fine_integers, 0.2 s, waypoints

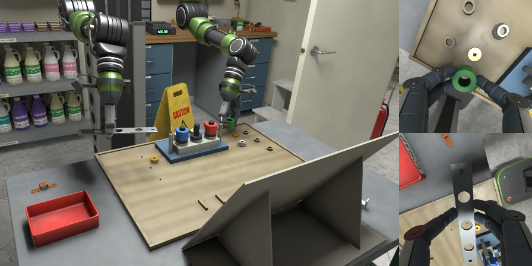R 613 -265 139, -7 -6 -100, -96 27 6, 22, tips 0 -20 144, 12 19 146, -12 19 146. L 546 169 54, 3 5 -100, 46 -89 -3, 28, tips 0 23 145, 12 -22 146, -12 -22 146. Base. Camera 1354 -480 523, -74 49 -45, 52 85 7
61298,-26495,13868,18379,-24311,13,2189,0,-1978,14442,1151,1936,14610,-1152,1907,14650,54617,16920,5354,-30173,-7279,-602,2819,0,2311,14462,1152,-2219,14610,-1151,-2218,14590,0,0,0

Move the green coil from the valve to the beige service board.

61253,-26532,13915,18419,-24300,10,787,0,46,13628,1152,171,13938,-1152,-163,13772,54709,15133,4894,-30854,-2435,-1162,1364,0,1523,14304,1152,-1439,14413,-1151,-1517,14421,39,41,4
